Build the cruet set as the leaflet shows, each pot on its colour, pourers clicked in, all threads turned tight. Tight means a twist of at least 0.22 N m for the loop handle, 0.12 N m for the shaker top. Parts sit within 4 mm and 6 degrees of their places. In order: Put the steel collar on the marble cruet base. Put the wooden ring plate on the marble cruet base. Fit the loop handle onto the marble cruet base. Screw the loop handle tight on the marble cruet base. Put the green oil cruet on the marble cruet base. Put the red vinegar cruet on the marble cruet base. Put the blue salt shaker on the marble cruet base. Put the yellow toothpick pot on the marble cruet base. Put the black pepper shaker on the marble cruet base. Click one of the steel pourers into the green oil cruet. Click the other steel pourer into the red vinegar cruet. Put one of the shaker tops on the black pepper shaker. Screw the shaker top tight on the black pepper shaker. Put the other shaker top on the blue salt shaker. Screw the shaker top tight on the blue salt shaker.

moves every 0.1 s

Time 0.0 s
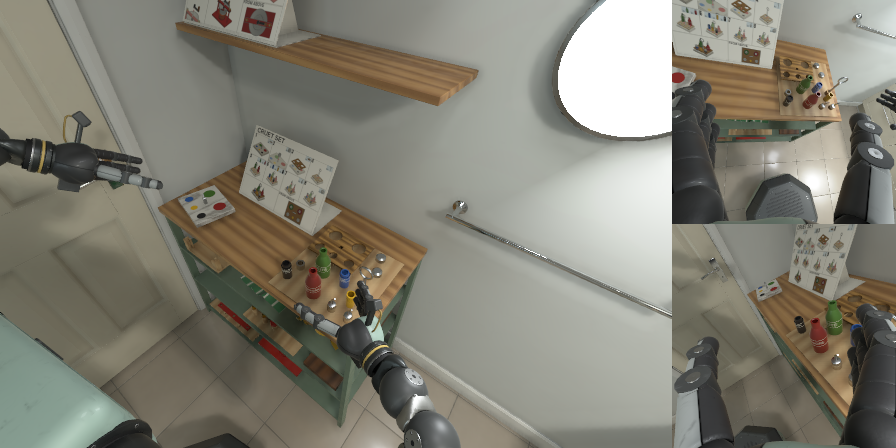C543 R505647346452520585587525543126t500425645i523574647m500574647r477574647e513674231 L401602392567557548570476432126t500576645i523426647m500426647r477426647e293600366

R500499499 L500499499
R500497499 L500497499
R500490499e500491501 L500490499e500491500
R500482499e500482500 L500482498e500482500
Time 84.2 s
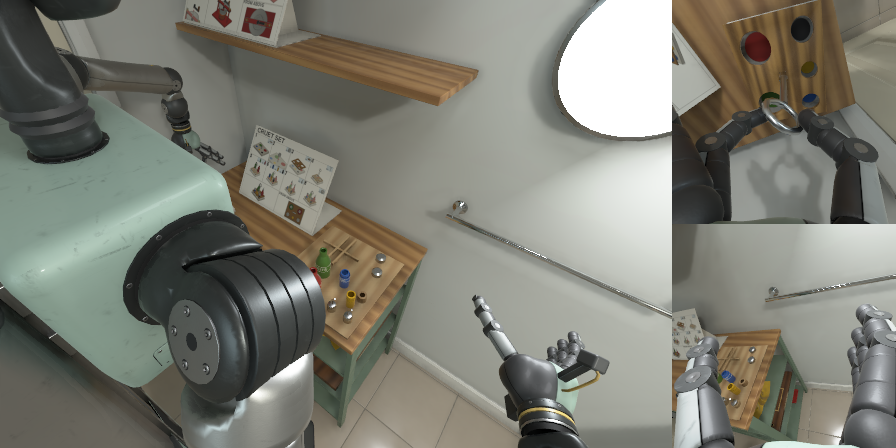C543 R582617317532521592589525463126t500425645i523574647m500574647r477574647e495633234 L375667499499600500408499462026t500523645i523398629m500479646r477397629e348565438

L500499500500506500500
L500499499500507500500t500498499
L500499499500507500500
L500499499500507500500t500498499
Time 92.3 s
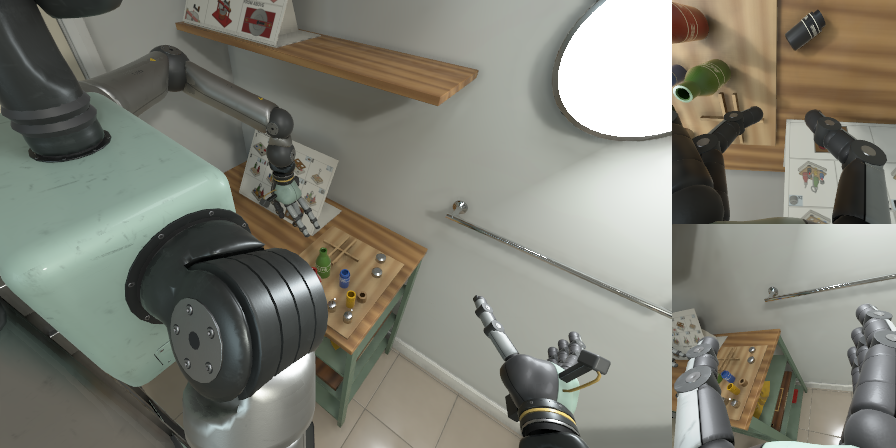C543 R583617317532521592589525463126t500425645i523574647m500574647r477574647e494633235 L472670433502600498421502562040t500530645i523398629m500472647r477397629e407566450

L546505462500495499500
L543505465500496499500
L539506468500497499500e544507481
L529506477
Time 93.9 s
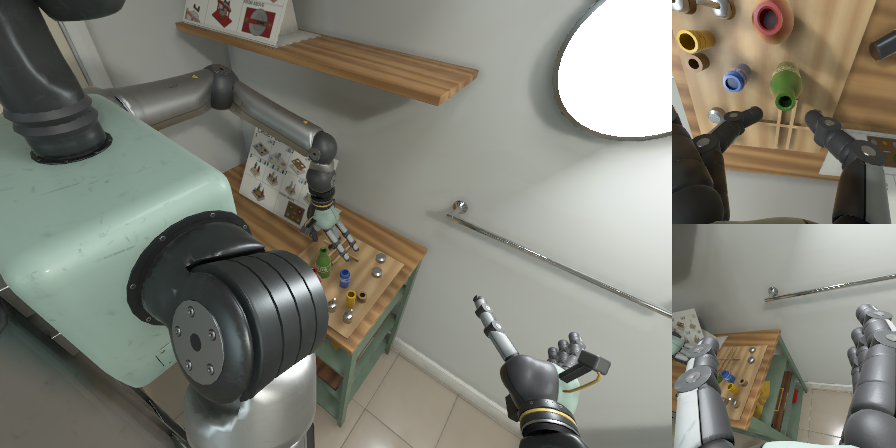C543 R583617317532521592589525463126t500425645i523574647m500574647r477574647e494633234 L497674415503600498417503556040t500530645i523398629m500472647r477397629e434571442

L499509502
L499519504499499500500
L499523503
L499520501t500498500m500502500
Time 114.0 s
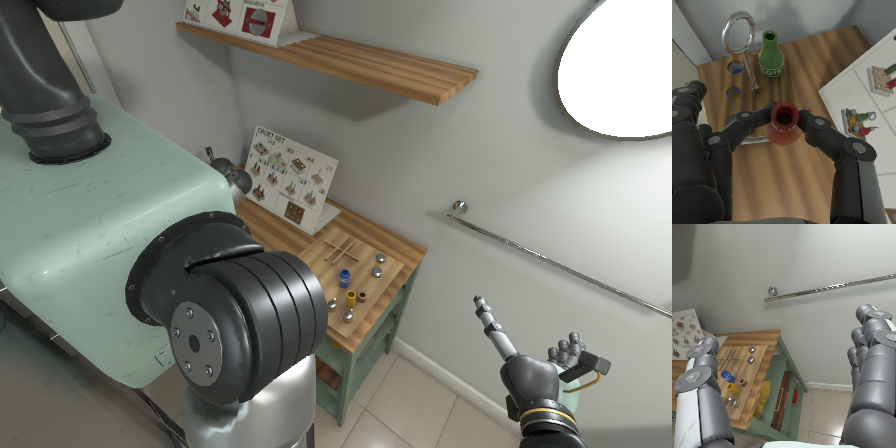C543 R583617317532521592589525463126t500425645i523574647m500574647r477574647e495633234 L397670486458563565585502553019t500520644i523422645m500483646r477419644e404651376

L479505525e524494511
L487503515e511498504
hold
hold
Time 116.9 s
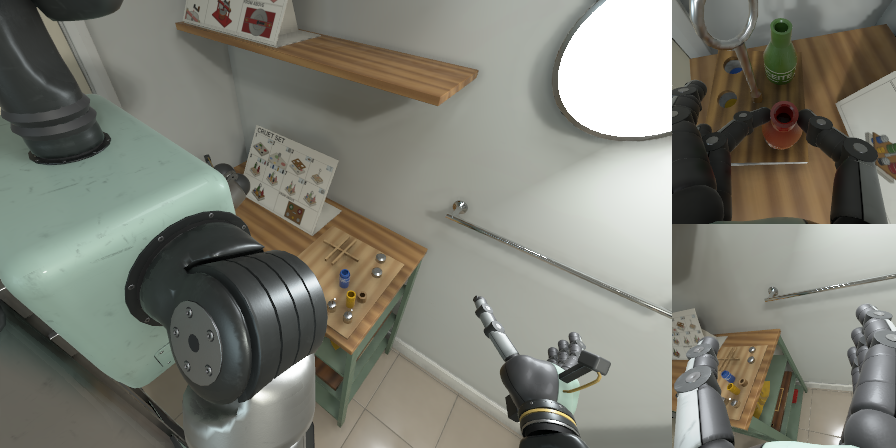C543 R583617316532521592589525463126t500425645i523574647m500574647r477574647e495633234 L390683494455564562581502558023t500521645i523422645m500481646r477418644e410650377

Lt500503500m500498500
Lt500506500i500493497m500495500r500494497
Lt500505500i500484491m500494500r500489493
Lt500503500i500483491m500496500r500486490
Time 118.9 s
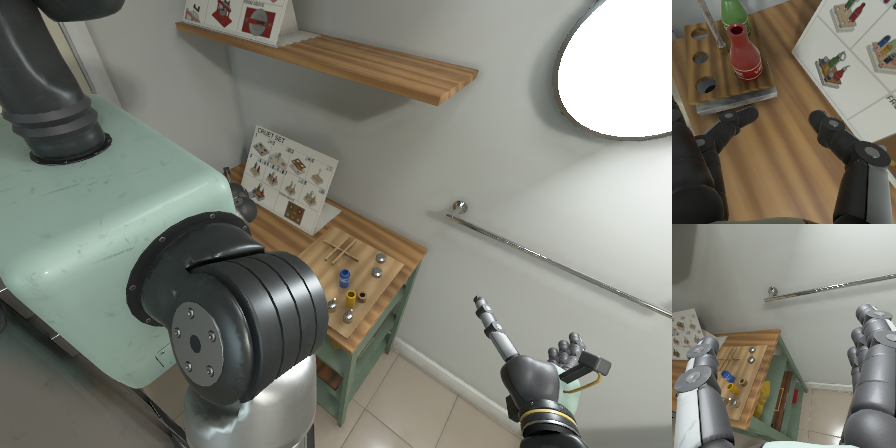C543 R583617316532521592589526463126t500425645i523574647m500574647r477574647e495633234 L419678468476561575596502529049t500534645i523399631m500467646r477397629e400652352

L543510460504535500500e433491467
L543511460504537499500e426487479
L543510460504539498500e424483495
L543511460503540498500e427481512
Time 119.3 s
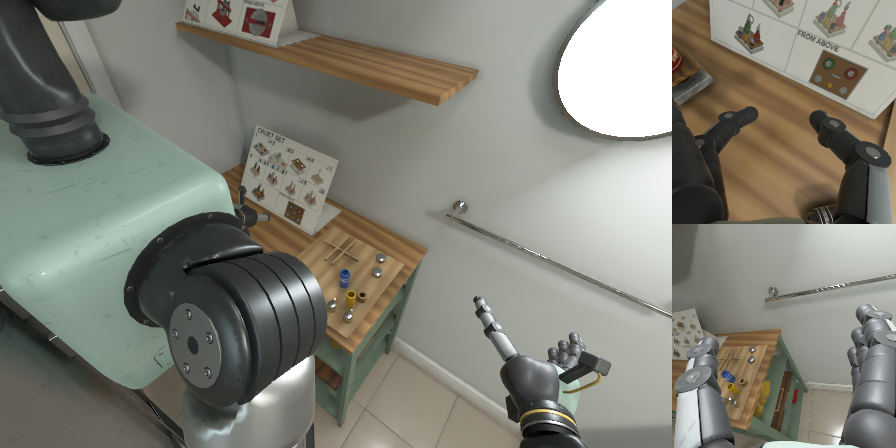C543 R583617316532521592589525463126t500425645i523574647m500574647r477574647e495633234 L439682452518557580597502476050t500534645i523399631m500467646r477397629e372647341

L542511461503541498500
L543511462503542497500
L543512462502541496500
L543511463501540496500
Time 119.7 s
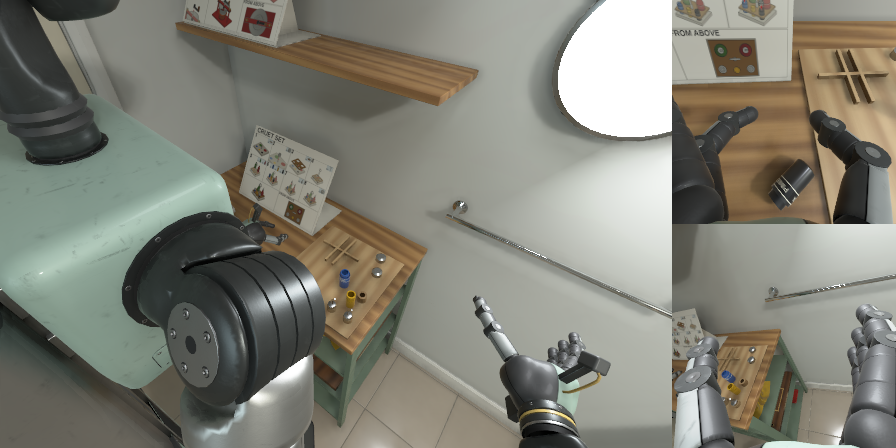C543 R582617316532521592589525463126t500425645i523574647m500574647r477574647e495633234 L460687436562552558568502426050t500534645i523399631m500467646r477397629e350641354

L543510463501538497500
L543510464501536497500e507501555
L543510465500533497500e520505551
L543510467500530497500e530508543
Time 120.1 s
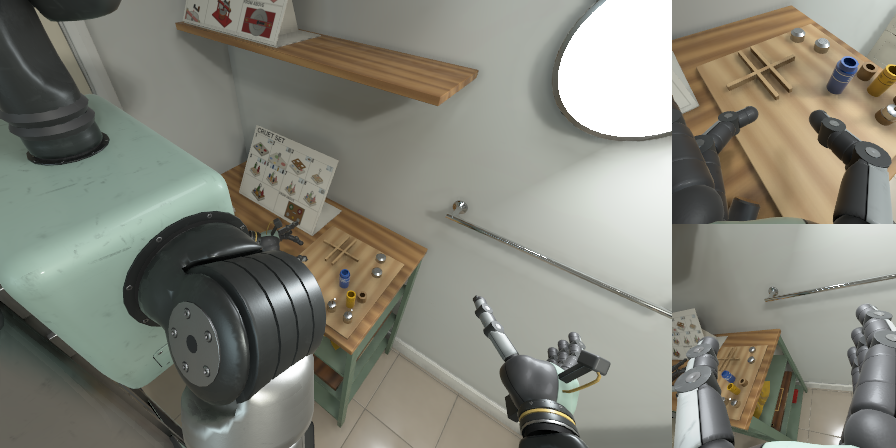C543 R582617316532521592589525463126t500425645i523574647m500574647r477574647e495633234 L481691419586548519521501402050t500534645i523399631m500467646r477397629e352641376

L543509468500524498500e537510532
L541509470500519498500
L532507477499511499500
L520504485
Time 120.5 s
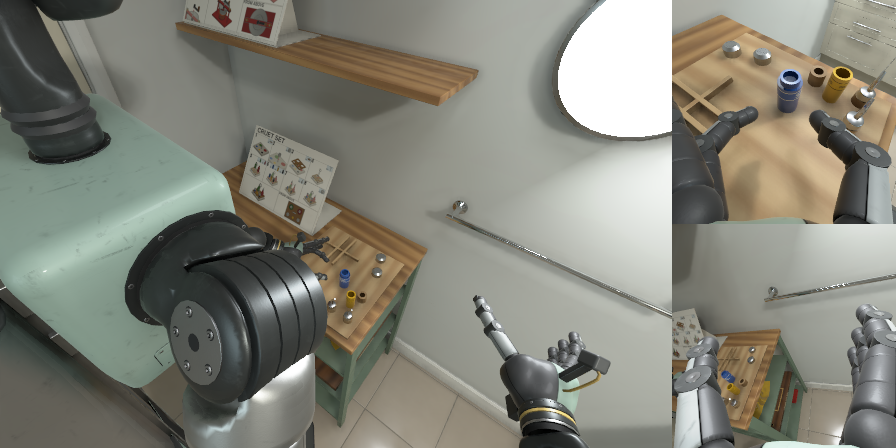C543 R583617317532521592589525463126t500425645i523574647m500574647r477574647e495633234 L499695407589545495494501400050t500534645i523399631m500467646r477397629e366646385

L509502492500501500500
L502500498
hold
hold
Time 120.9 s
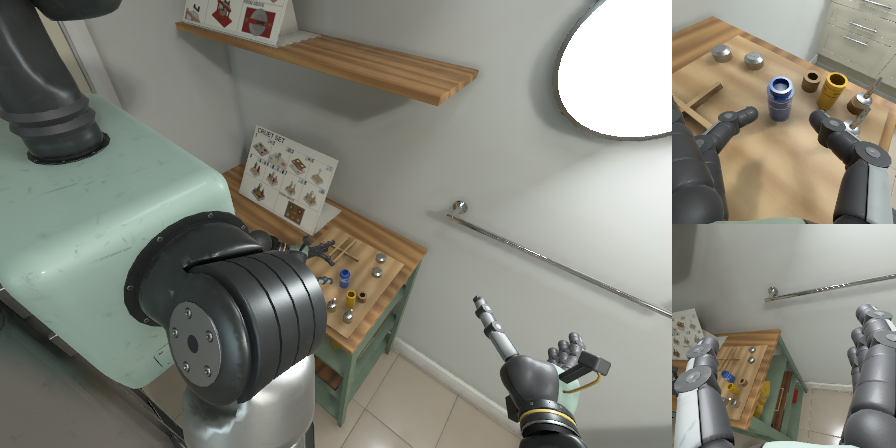C543 R583617316532521592589525463126t500425645i523574647m500574647r477574647e495633234 L502696405589545494493501400050t500534645i523399631m500467646r477397629e369647385

hold
hold
hold
L498499501
hold
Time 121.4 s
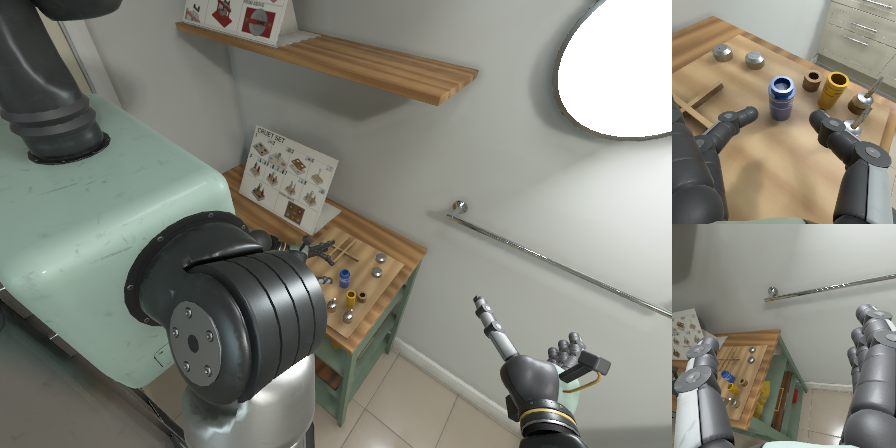C543 R583617316532521592589525463126t500425645i523574647m500574647r477574647e495633234 L502696405589546495493501400050t500534645i523399631m500467646r477397629e369647385

hold
hold
L509503500
L519507500
L522508499
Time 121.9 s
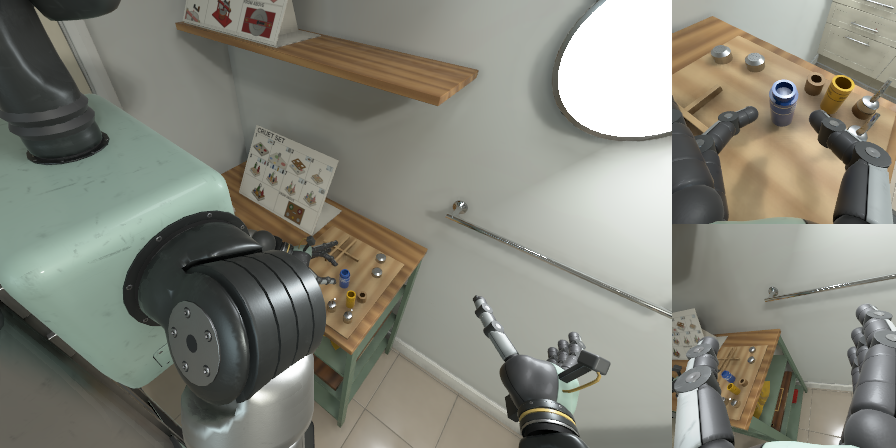C543 R582617316532521592589525463126t500425645i523574647m500574647r477574647e495633234 L506697406589545494493501400050t500534645i523399631m500467646r477397629e373648385

L519507498t500499500i500498498m500501500
L514506498
L510505498t500496500i500499499m500506500r500501501
L506502499t500499500i500498498m500501500r500500499
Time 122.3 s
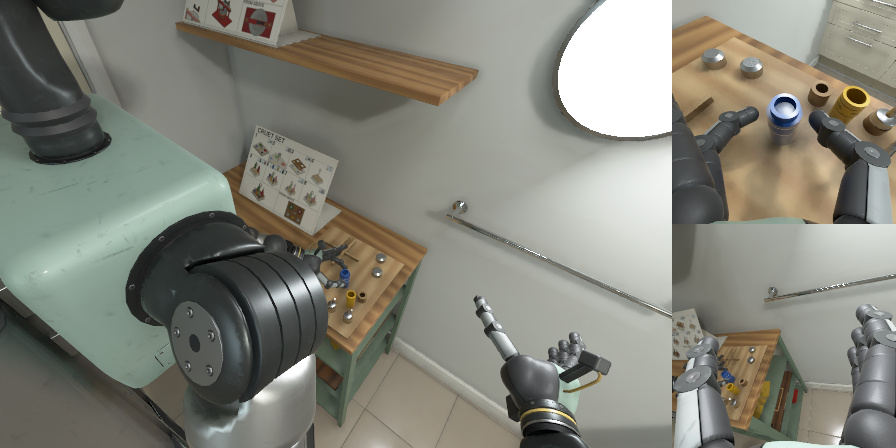C543 R583617316532521592589525463126t500425645i523574647m500574647r477574647e495633234 L513701405589545494493501400047t500533645i523400631m500468646r477397629e380649385

hold
Lt500494499i500498499m500507499r500501501
Lt500499500i500497497m500501500r500498498
Lt500496500m500504500
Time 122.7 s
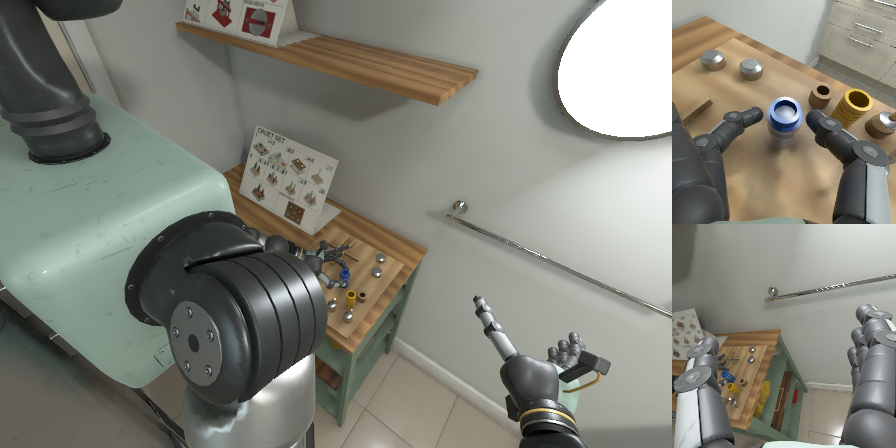C543 R583617316532521592589525463126t500425645i523574647m500574647r477574647e495633234 L514701405589546495493501400040t500530644i523399631m500473646r477400632e381649385

Lt500494501i500498498m500505501
Lt500491501m500508501
Lt500498500m500503500
Lt500493498i500503503m500510497r500499499
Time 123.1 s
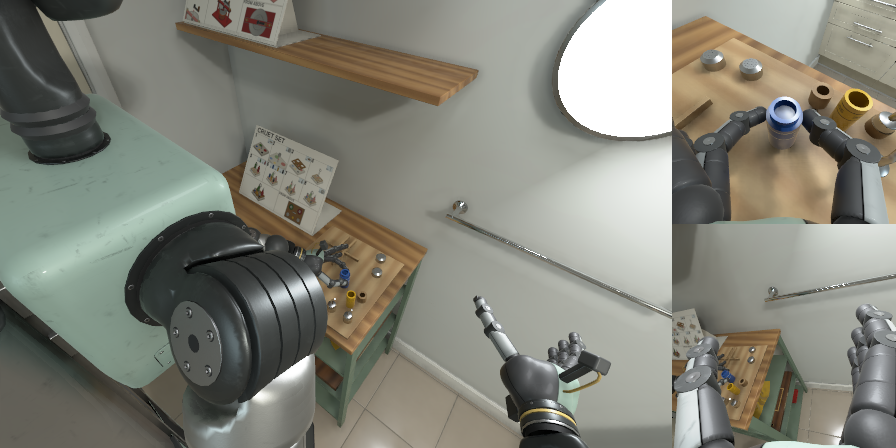C543 R583617316532521592589525463126t500425645i523574647m500574647r477574647e495633234 L514701405589546495493501400031t500525645i523398629m500477647r477400632e381649385

Lt500489496i500506505m500517494r500502502
Lt500487496m500519493r500505504
Lt500487496i500506505m500519494r500507505
Li500506505r500507505
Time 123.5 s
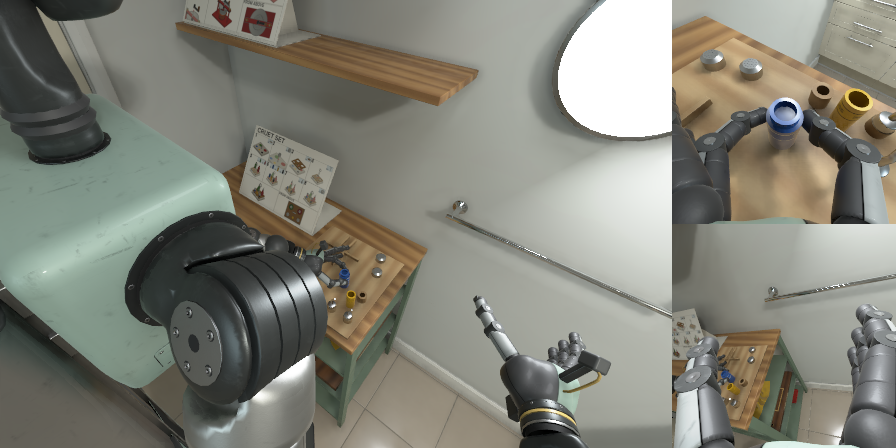C543 R583617316532521592589525463126t500425645i523574647m500574647r477574647e495633234 L514701405589546495493501400028t500524645i523403634m500479646r477405636e381649385

Li500507505r500506504
Li500507505r500507504
hold
L498498500i500505503r500506503
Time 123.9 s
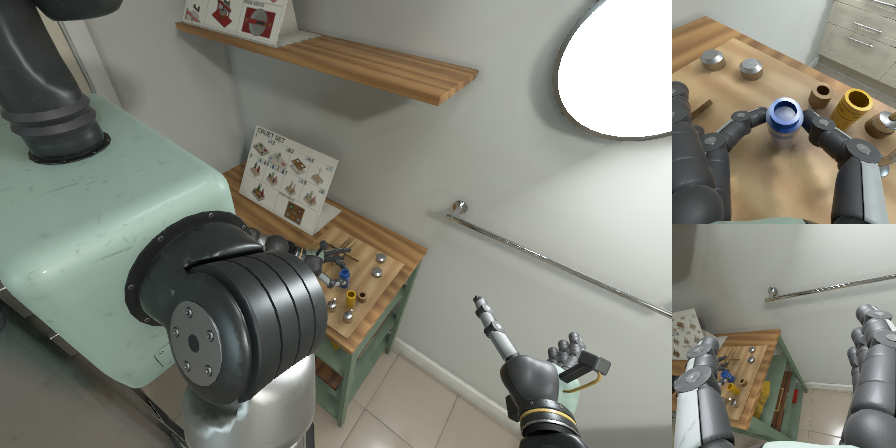C543 R583617316532521592589525463126t500425645i523574647m500574647r477574647e495633234 L514701405589546495493501400028t500524645i523410639m500479646r477413641e381649385

L498492501r500506503
L495484502i500504502r500506503
L485481508i500504502r500506503
L474481515500499500500
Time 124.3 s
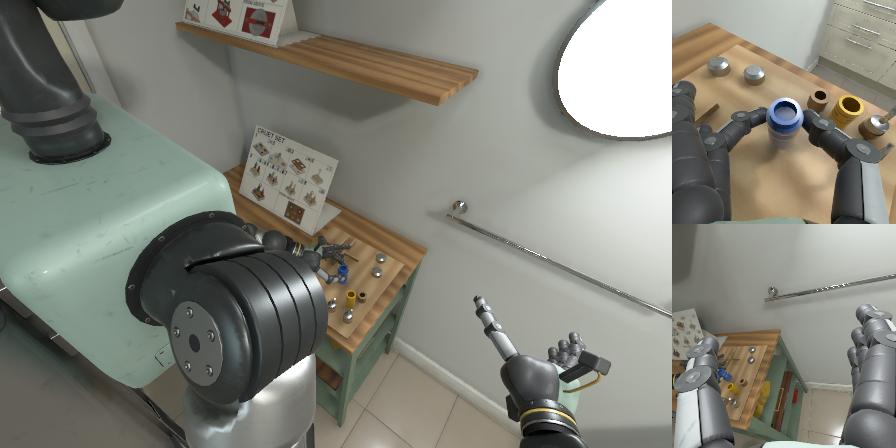C543 R583617316532521592589525463126t500425645i523574647m500574647r477574647e495633234 L511696407589546495494501400028t500524645i523415642m500479646r477420644e377648386

L461484524500496500500i500504502
L450488529500492499500
L445491531500489499500e452484495
L446493531500487500500i500503501e454482491
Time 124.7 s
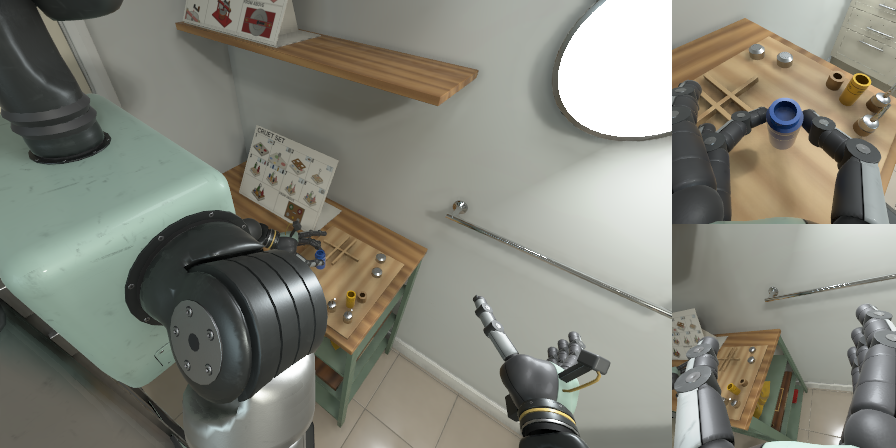C543 R582617317532521592589525463126t500425645i523574647m500574647r477574647e495633234 L491690418589545504504501400028t500524645i523419644m500479646r477422645e359643385

L446495532500485500500e457482485
L446495531500483499500e460482480
L446495531500482499500i500502501
L445496531500481500500
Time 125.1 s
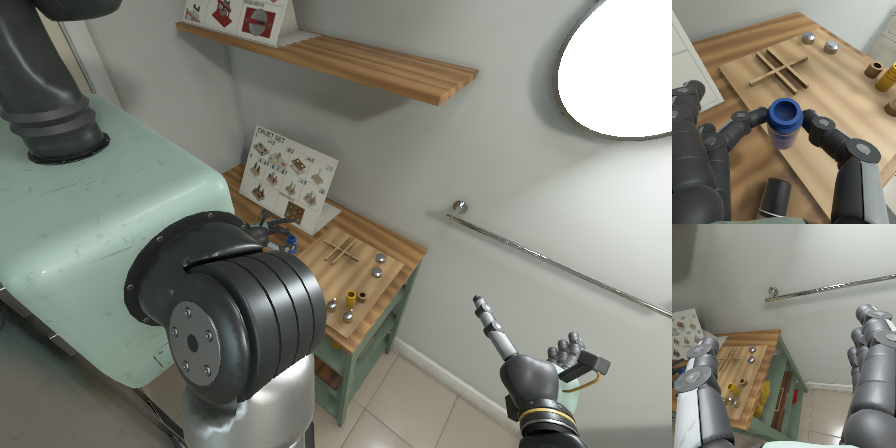C543 R583617317532521592589525463126t500425645i523574647m500574647r477574647e495633234 L467688431585545525528500404027t500524645i523421645m500479646r477422645e342635377

L446496531500480500500
L447496531500479500500
L448496531501478500500
L446497532501477500500
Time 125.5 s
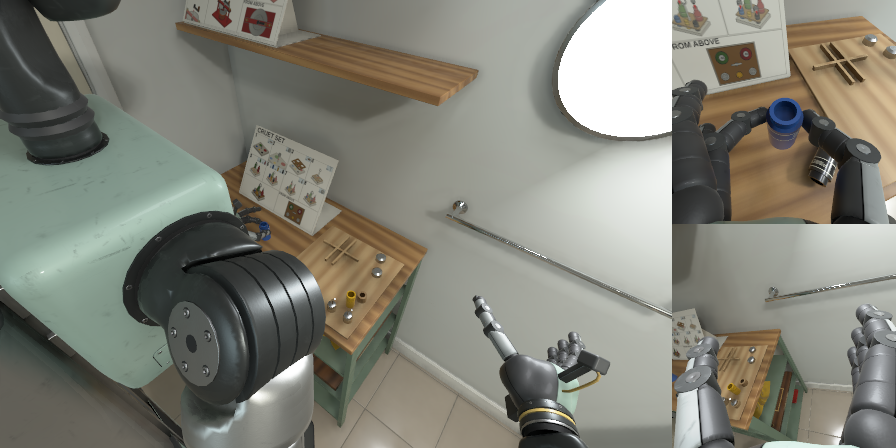C543 R582617317532521592589525463126t500425645i523574647m500574647r477574647e495633234 L443686444574546550556501417027t500524645i523423645m500479646r477422645e333628364

L447497531500478500500e493492474
L448496531500478500500e496494478
L448496532500477500500e500498479
L447497532500477500500e503501480
